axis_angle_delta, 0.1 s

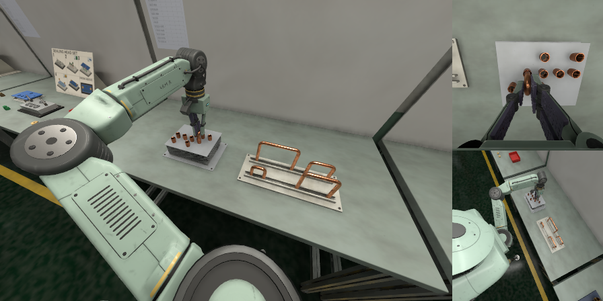R 711 199 125, 0 3 -100, 20 98 2, 12. Base. Camera 236 13 491, 71 12 -70, 16 -99 0

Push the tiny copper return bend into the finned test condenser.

position: 0.1 0.0 -0.1; rotation: -0.10 0.99 0.00 0.5; gripper: 3.4
base: 0.0 0.0 0.0
